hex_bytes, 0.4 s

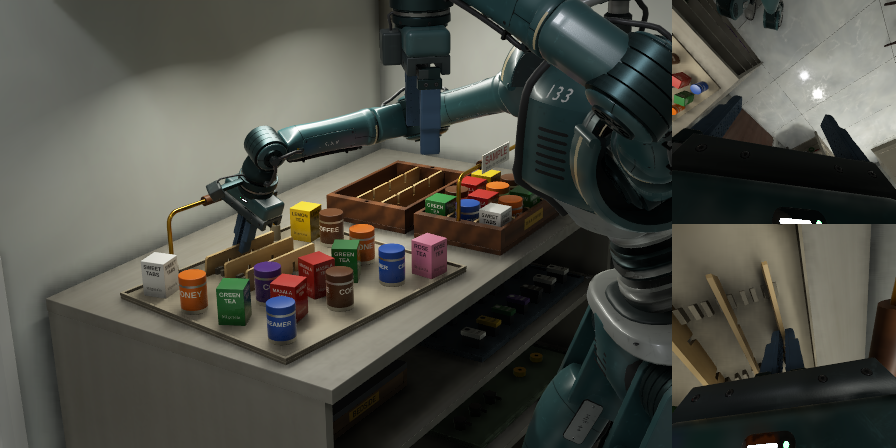R -194 730 1898, -27 93 25, -69 -37 62, 6. L 87 340 1229, 0 100 0, 7 0 -100, 110. Base. Camera 776, -1 35 94, 100 3 0

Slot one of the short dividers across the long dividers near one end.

80A8045A280C7FF801F0D800800800800800800000800800800
